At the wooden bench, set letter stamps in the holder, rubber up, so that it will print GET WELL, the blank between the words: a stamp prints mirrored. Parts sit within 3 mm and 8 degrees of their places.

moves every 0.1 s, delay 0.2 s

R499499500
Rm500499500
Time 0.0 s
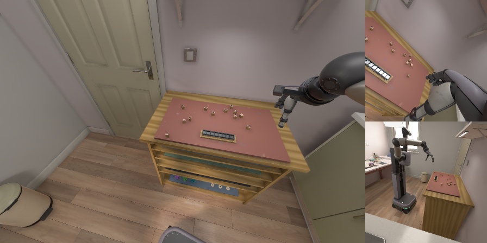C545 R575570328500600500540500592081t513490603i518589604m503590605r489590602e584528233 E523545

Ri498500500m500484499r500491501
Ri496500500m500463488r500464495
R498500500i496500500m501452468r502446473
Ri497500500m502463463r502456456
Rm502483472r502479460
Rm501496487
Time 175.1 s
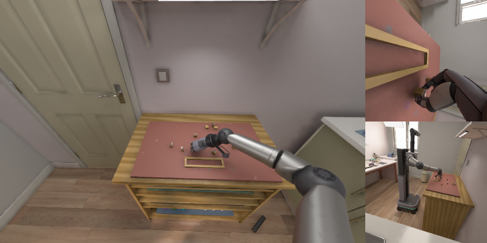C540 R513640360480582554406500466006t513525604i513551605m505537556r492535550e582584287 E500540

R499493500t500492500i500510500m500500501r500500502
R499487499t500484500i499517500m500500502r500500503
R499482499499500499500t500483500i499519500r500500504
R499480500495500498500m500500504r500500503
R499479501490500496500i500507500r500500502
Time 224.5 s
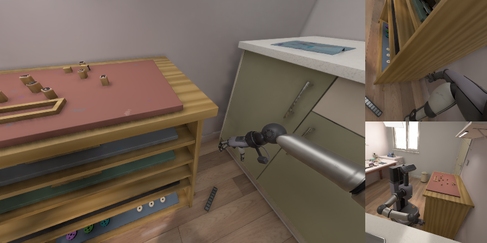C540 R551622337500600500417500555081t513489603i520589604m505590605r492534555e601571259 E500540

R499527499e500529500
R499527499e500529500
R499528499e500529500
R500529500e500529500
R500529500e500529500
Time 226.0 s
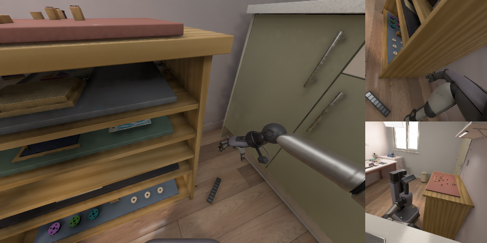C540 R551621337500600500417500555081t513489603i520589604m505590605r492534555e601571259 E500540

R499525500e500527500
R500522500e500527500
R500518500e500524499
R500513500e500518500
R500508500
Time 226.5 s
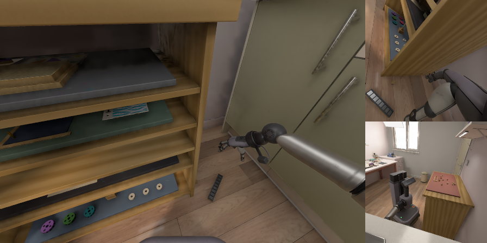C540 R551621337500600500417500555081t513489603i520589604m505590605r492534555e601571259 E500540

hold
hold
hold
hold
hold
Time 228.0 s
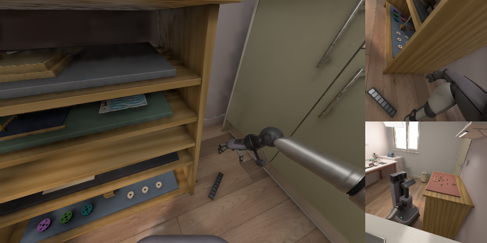C540 R551627337500600500417500555081t513489603i520589604m505590605r492534555e601572260 E500540

R496571499
R496574499
R497575498e489526520
R497573498e487531521
R497567498e486533519
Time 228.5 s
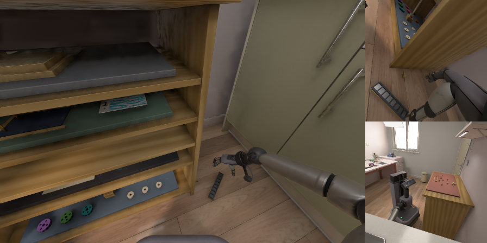C540 R549656337500600500416500555081t513489603i520589604m505590605r492534555e599578266 E500540

R497559499e486532515
R497546499
R498534499
R499519500
R499509500
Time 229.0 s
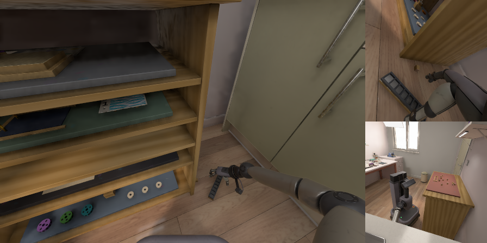C540 R548682336500600500416500555081t513489603i520589604m505590605r492534555e593590273 E500540

hold
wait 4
R500499501
R501498501
hold
hold
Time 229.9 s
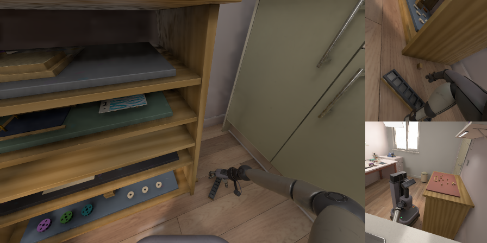C540 R548685337500600500417500555081t513489603i520589604m505590605r492534555e592594275 E500540

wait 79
R500502500t500514501i500492501m500491500
R500504500t500517501i500488501m500487500
R499508501t500515501i500487500m500487500
R499510501t500513500i500489499m500488500
R499513500t500515500i500489500m500488500
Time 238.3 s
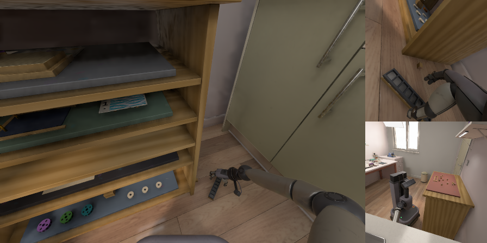C540 R548686337500600500417500555064t513503604i520579606m505580605r492534555e592594275 E500540

R500514500t500513500i500487500m500488500
R499515500t500505500i500488500m500488500
R499515501t500503500i500495500m500495500
R499515500t500502500i500496500m500495500
R500513500t500502500i500499500m500499500
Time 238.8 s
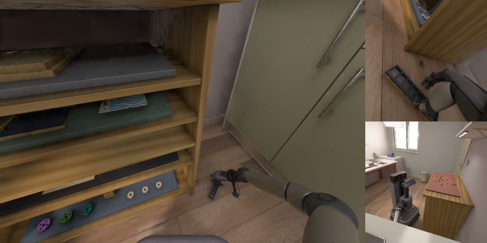C540 R547692337500600500417500555032t513518604i520561605m505562605r492534555e590598276 E500540

R500510500t501508498i499495499m500496499r500500499
R500508500t500502500i500499500m500499500r500500501
Rt500507499i500497500m500497500r500500499
Rt500509499m500497500r500500498
Rt500511498i499496499m500496499
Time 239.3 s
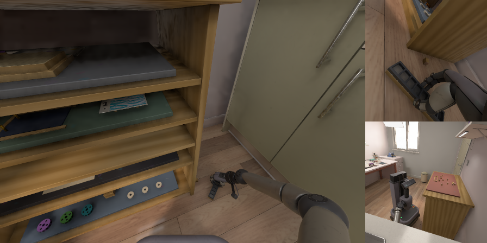C540 R548696338500600500417500555029t513518604i520559605m505560605r492534555e588602276 E500540

Rt501512498i499495499m500496499r500500498
Rt501513497m500495499r500500498
Rt501514497i500494499r500500498
Rt501515496m500494498r500500498
Rt501516496i499493498r500500498
Rt501515496r500500498
Rt501514497i499494499r500500498
Rr500501498
Rt501516496i500493499
Rr500501499
Rt501515497r500501499
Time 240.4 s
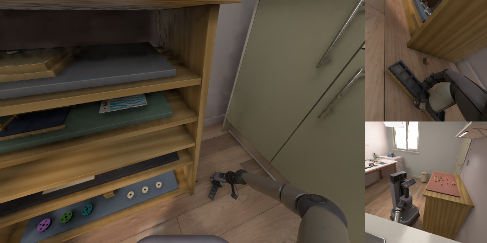C540 R548697338500600500417500555027t513519604i520559605m505559605r492535548e587602276 E500540

Ri499494499m500495499
Rt500514497
R499500499t500513497i499495499m500496499
R499497499t500512498
R499492499t500511498
R499485500i500496499m500496499
R500479501t501510498
R500476500t501509498m500496499
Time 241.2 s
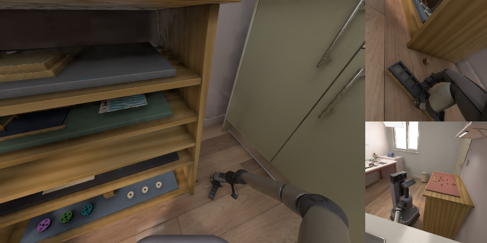C540 R547696337500600500417500555028t512519604i520559605m505559605r492536547e588601276 E500540

R500475500i499496499
R501475500t501508498m500497499
R500478500
R500483500t501510498m500496499
R499488500t501512498i500494499m499495498
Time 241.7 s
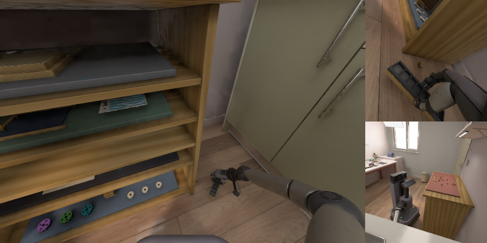C540 R547687337500600500417500555028t512519604i520559605m505560605r492536547e591594275 E500540

Rt501513497m499494498
R500497500
hold
Rt501511498
hold
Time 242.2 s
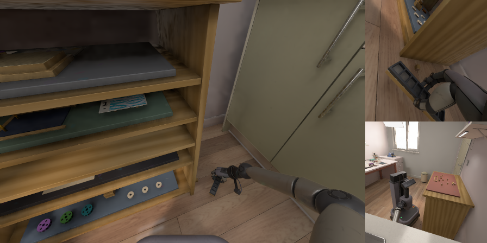C540 R547682337500600500417500555027t513520604i520559605m505560605r492536547e592591275 E500540

Rt501510498m500495499
R500501500i499495499
R500504500t501509498m500496499
R500508500i499496499
R500512500t501508499
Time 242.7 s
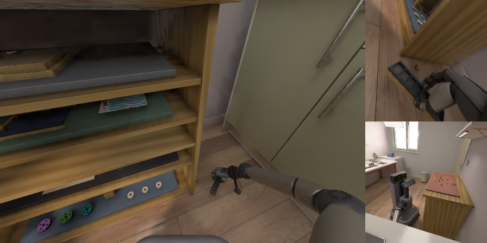C540 R547683337500600500417500555028t513519604i520559605m505560605r492536547e592591275 E500540

R500515499
R500517500
R500517500
R500518500
R499516500t501507498i500497499m500497499
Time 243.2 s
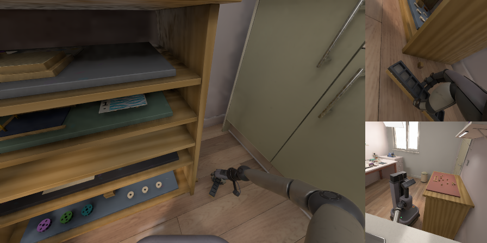C540 R548689337500600500417500555028t513519605i520559605m505560605r492536547e591595276 E500540

R500515499t501506498r500500501
R500512500t500506499m500498499
R500509500t500508499i499496500m500496499
Rt501514497i499494499m500494498
R500501500t501517496i499492499m500493498
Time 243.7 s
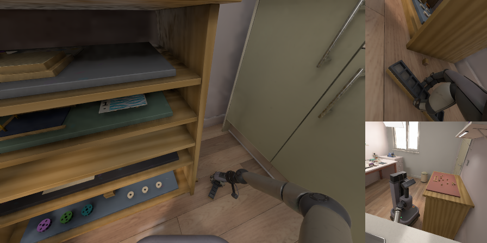C540 R547695337500600500417500555029t513519604i520559605m505560605r492536548e588600276 E500540

Rt501514496r500500499
Rt501512497
Rt500510498i500494499m500494499
Rt500509499m500495499
R500500500t500505499i500497499m500498499
Rt500501500i499500500m500500499
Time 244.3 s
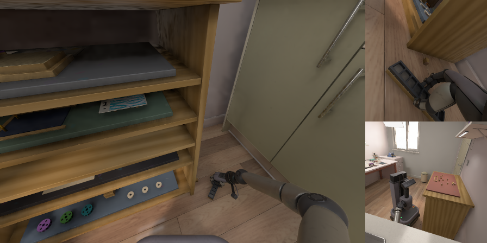C540 R547696337500600500417500555027t513519604i520559606m505559605r492536547e587601277 E500540

Rt500499500i499502500m500502500
Rt500498500i500503500m500503500
Rt500497500i500504500m500504500
Rt500494500i500506500m500506500r500499502
R500499500t500495500m500504500r500499504
Rr500499504
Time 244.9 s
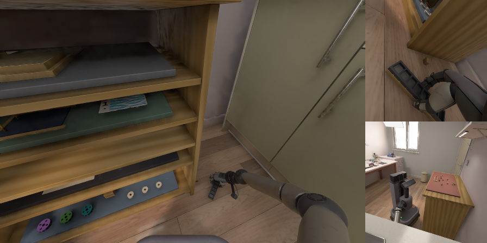C540 R547696337500600500417500555033t513517605i520562606m505563605r492536547e587602277 E500540

Ri500501500r500499505
Rr500499504
Rr500499504
Rr500500502
hold
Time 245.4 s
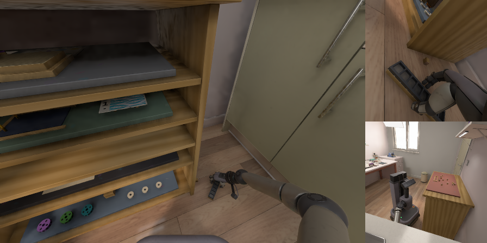C540 R547696337500600500417500555042t513512605i520567606m505567605r492534553e587602277 E500540

R500501500
R500502500
R499503500
R499502500
hold
hold
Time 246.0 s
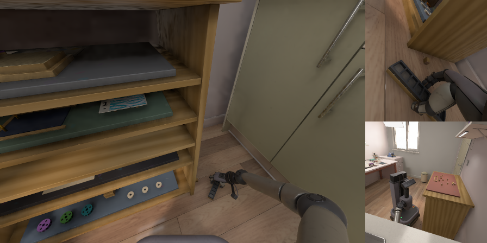C540 R547697337500600500417500555042t513512605i520567606m505567605r492534555e587602277 E500540

hold
Rt500505500i500495500m500495500
hold
Rt500505500i500494500m500495500
Rt500505500i500494500m500495500
Rt500505500m500496500
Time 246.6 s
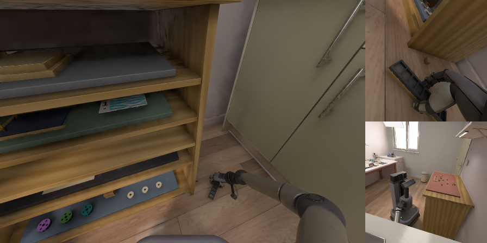C540 R547697337500600500417500555034t513516605i520563606m505562605r492534555e587602277 E500540

Rt500505499i500497499m500498499
Rt501514497i499493498m500494498r500500498
Rt502523493i499489497m500490496
Rt502521493r500500497
Rt502522493i499487497m499489496
Rt502520494m499489497r500500498
Ri498488497r500500498
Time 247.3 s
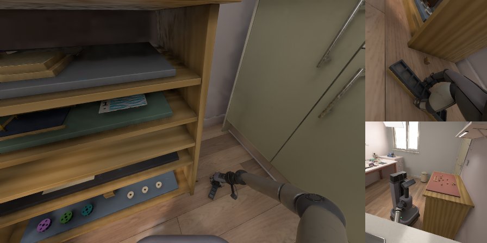C540 R547698337500600500417500555027t513520604i520559605m506560605r492534553e587602277 E500540

Rt502519495i498489497m500491497r500500498
Rt501516496i499491498m500492498r500500498
Rt501513497i500493498m500494498r500500498
R500494500t501511498m500495499r500500498
R500488500t501510498i499494499r500501498
R500480500i499495499
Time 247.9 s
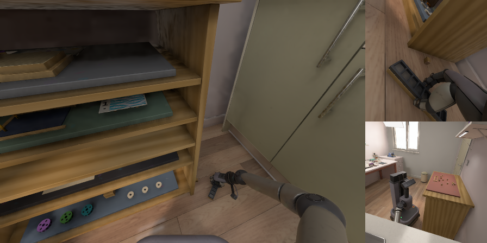C540 R547697337500600500417500555027t513519604i520559605m505559605r492534550e587602277 E500540

R500475500m500496498e509483498
R500471500t501510498r500501499e510481497
R500471500e510482495
R500474499t501512498i499494499m499495499
R500480500t501514497i499493499m499494499
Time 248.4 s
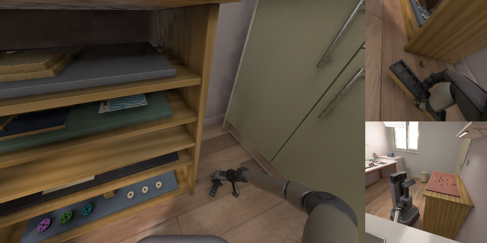C540 R547690337500600500417500555028t513519605i520559605m506559605r492535548e590597276 E500540

R500487500
hold
Rt501511497
Rt501510498i500494498m500495498
Rt500508498i500495498m500496498
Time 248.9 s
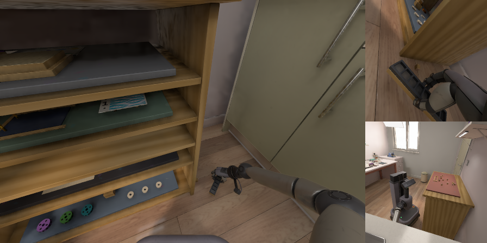C540 R547682337500600500417500555027t513519605i520559606m505559605r492536547e592592275 E500540

Ri500496499
R500495500t501511498i499494499m500495499
R500489500t501517496i499492498m500493498
R500478500t502520495i499490498m500492498
R499468500t502519495m500491497
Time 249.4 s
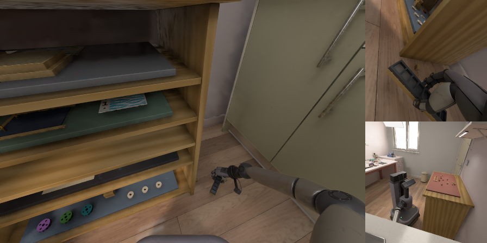C540 R547682337500600500417500555028t513518604i520559605m505559605r492536547e592591275 E500540

R499457500t501517495i499491498m500492497
R500449500t501516496
R500443500t501514497i499492498m499493498
R500438500t501513497i499493498m499494498
R500436500t501512497e510481482
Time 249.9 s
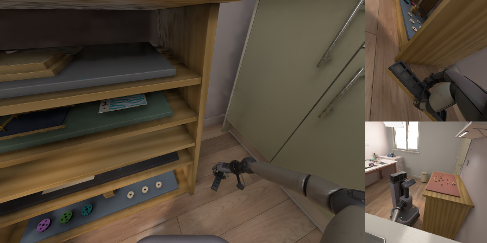C540 R547668337500600500417500555027t513519604i520558606m506559605r492536547e595583272 E500540

R500434500i499494499
R500435499
R499437499t501514497i499493498
R499443499t501515497i499492498
R499449500
